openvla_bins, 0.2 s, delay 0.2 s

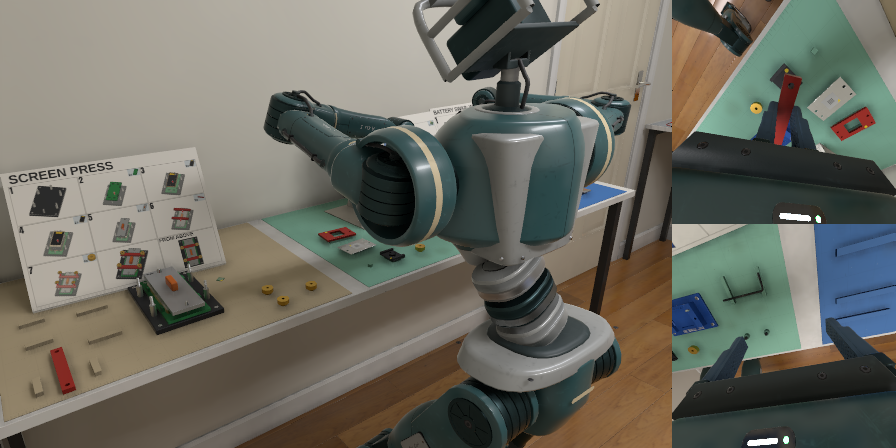R 406 -141 1465, 2 93 36, 82 -22 53, 110. L 146 -18 1261, 2 93 38, -91 -14 39, 19. Base. Camera 564, -2 -93 -37

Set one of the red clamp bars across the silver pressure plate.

128 128 128 128 128 128 255 93 133 117 127 85 111 1 128 128 128
